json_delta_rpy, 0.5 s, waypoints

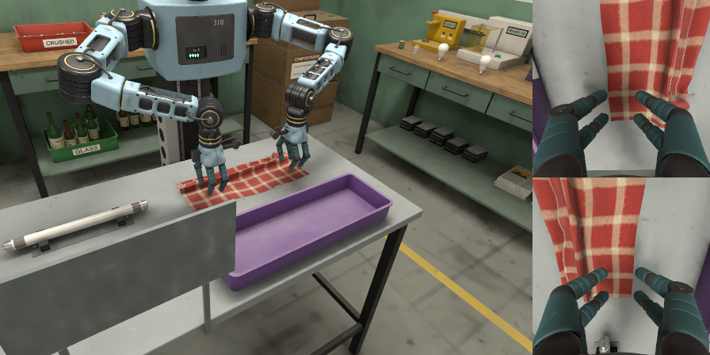R 430 -143 61, 0 0 -100, 100 0 0, 35, tips 19 -26 131, 19 26 131, -19 26 131, -19 -26 131. L 434 137 63, 0 0 -100, -100 0 0, 36, tips 18 26 131, 19 -26 131, -19 -26 131, -19 26 131. Base. Camera 1205 -506 673, -67 48 -56, 54 84 6

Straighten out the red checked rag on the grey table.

{"right": {"position": {"x": 1.5, "y": 0.8, "z": -49.1}, "thumb": {"thumb_x": 0.0, "thumb_y": -0.1, "thumb_z": 0.0}, "index": {"index_x": 0.0, "index_y": 0.2, "index_z": 0.1}, "middle": {"middle_x": 0.0, "middle_y": -0.3, "middle_z": 0.1}, "ring": {"ring_x": 0.0, "ring_y": 0.1, "ring_z": 0.3}}, "left": {"position": {"x": 5.9, "y": 0.0, "z": -49.5}, "thumb": {"thumb_x": 0.0, "thumb_y": -0.7, "thumb_z": 0.2}, "index": {"index_x": 0.0, "index_y": 0.2, "index_z": 0.3}, "middle": {"middle_x": 0.0, "middle_y": 0.4, "middle_z": 0.0}, "ring": {"ring_x": 0.0, "ring_y": -0.2, "ring_z": 0.0}}}
